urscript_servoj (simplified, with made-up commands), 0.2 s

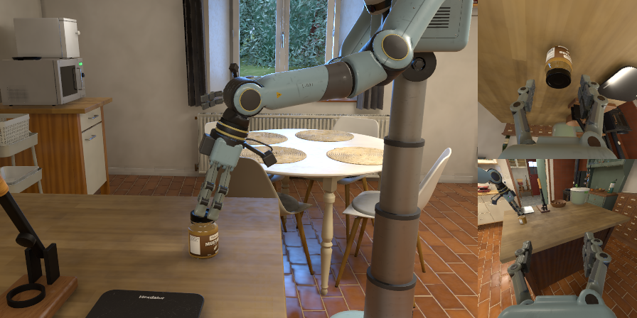R joints 25 -5 60 78 -63 88, 598 8 225, 40 90 -16, 91 -40 3, 86. L joints 29 35 48 33 -62 -9, 541 593 101, 34 9 -94, -25 97 0, 76. Torso joints 733. Camera 397 1395 412, 9 -96 -25, -100 -9 0
right: servoj([0.4351, -0.0796, 1.0523, 1.3611, -1.1049, 1.5313])
right: rq_move(45)
left: servoj([0.5005, 0.6081, 0.8340, 0.5835, -1.0858, -0.1618])
left: rq_move(69)
set_torso([0.733])

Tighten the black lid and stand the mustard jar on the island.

right: rq_move(47)
left: servoj([0.4466, 0.6556, 0.9959, 0.6132, -1.1875, -0.0930])
